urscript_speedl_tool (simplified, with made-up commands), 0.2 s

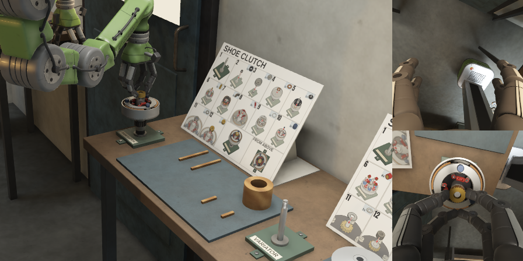R -142 612 1539, -2 100 -1, -69 -2 -72, 21, tips 18 -19 146, 18 19 146, -18 6 142, -18 -6 142. L -403 594 1816, 0 100 0, 82 0 -58, 126, tips 18 74 147, 18 -74 147, -18 -74 147, -18 74 147. Base. Camera 762, 2 43 90, 100 -5 0

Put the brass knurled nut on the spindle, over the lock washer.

right: speedl(in_tool([0.010, -0.037, 0.000, 0.01, -0.03, 2.09]), a=5)
right: rq_move(242)
right: set_thumb([0.000, 0.000, 0.000])
right: set_index([0.000, 0.000, 0.000])
right: set_middle([0.000, 0.000, 0.000])
right: set_ring([0.000, 0.000, 0.000])
left: speedl(in_tool([0.000, 0.000, 0.000, 0.00, 0.00, 0.00]), a=5)
left: rq_move(0)
left: set_thumb([0.000, 0.000, 0.000])
left: set_index([0.000, 0.000, 0.000])
left: set_middle([0.000, 0.000, 0.000])
left: set_ring([0.000, 0.000, 0.000])
set_base([0.000, 0.000, 0.00])
